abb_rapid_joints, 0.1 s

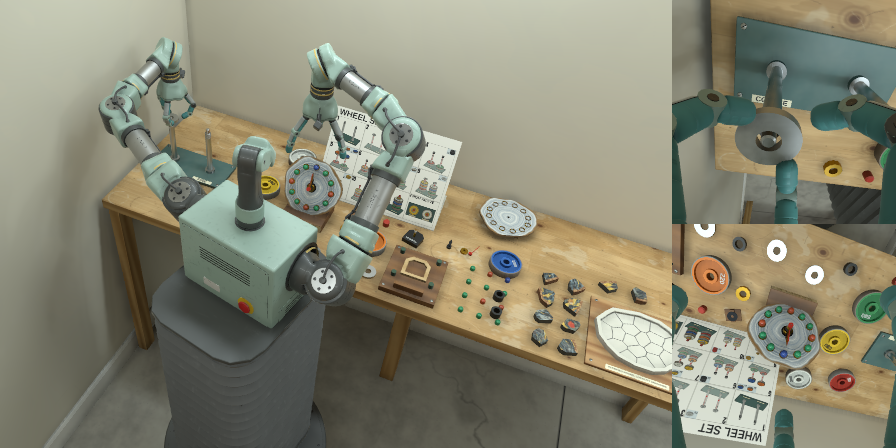R joints 130 3 -86 81 -95 125 129, 379 60 397, 0 0 -100, 0 100 0, 142, tips 0 -82 147, 71 41 147, -71 41 147. L joints 115 76 -106 68 -132 125 -90, 421 636 182, 0 0 -100, 80 -61 0, 48, tips 0 30 136, 30 -13 136, -30 -15 136. Torso joints 362. Base. Camera -765 -637 1409, 63 33 -70, 55 -83 10
T_ROB_R: MoveAbsJ [130.4,3.5,-86.4,81.3,-94.5,125.2,129.0], vmax, fine, tool0;
T_ROB_R: g_MoveTo 142.1;
T_ROB_R: Set_thumb [0.0,-81.9,146.7];
T_ROB_R: Set_index [70.8,40.8,146.7];
T_ROB_R: Set_middle [-70.7,40.8,146.7];
T_ROB_L: MoveAbsJ [115.4,75.8,-105.6,68.1,-131.8,125.1,-89.6], vmax, fine, tool0;
T_ROB_L: g_MoveTo 47.6;
T_ROB_L: Set_thumb [0.0,29.7,136.3];
T_ROB_L: Set_index [29.9,-13.1,135.8];
T_ROB_L: Set_middle [-29.7,-14.5,135.9];
Set_torso [362.4];
Set_base [0.0,0.0,0.0];

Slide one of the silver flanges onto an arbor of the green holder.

T_ROB_R: Set_thumb [0.0,-81.8,146.7];
T_ROB_R: Set_index [70.7,40.8,146.8];
T_ROB_L: MoveAbsJ [113.6,76.2,-105.0,68.4,-130.6,123.1,-88.3], vmax, fine, tool0;
T_ROB_L: g_MoveTo 33.1;
T_ROB_L: Set_thumb [0.0,29.6,136.3];
T_ROB_L: Set_index [21.1,-12.0,133.3];
T_ROB_L: Set_middle [-20.8,-12.7,133.2];
